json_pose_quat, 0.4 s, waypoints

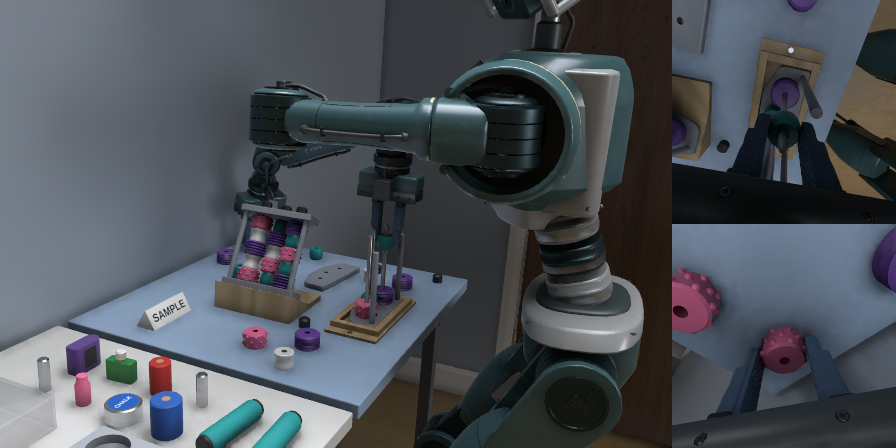R 659 -270 25, 21 -14 -97, 56 83 0, 40. L 276 -59 148, 2 1 -100, -100 8 -2, 28. Base. Camera -58 1092 510, 34 -90 -28, -93 -36 4
{"right": {"position": [0.659, -0.270, 0.025], "rotation": [0.120, 0.293, 0.948, -0.035], "gripper": 0.040}, "left": {"position": [0.276, -0.059, 0.148], "rotation": [0.008, -0.678, 0.735, -0.003], "gripper": 0.028}, "base": [0.000, 0.000, 0.000]}

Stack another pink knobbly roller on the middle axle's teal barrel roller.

{"right": {"position": [0.660, -0.270, 0.025], "rotation": [0.121, 0.294, 0.948, -0.034], "gripper": 0.027}, "left": {"position": [0.276, -0.059, 0.106], "rotation": [0.008, -0.678, 0.735, -0.005], "gripper": 0.015}}
